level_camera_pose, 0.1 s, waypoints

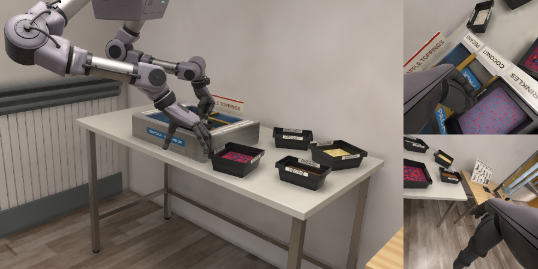R -30 413 1131, 0 100 0, 100 0 2, 96, tips 15 -12 123, 26 105 124, 5 106 125, -16 106 122, -40 102 103. L 18 493 1708, -26 93 -26, -70 -37 -61, 0, tips 15 -39 124, 21 -53 126, 5 -53 125, -11 -50 121, -29 -49 110. Base. Camera 1427, 1 31 95, 100 -4 0
R493603533500600500600500502096t500500500i500500500m500500500r500500500l500500500 L505623677474593474430463439000t500500500i500500500m500500500r500500500l500500500 B500500500

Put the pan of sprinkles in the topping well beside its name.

L505626677474593474430463439000t504468483i498519491m500505498r500506497
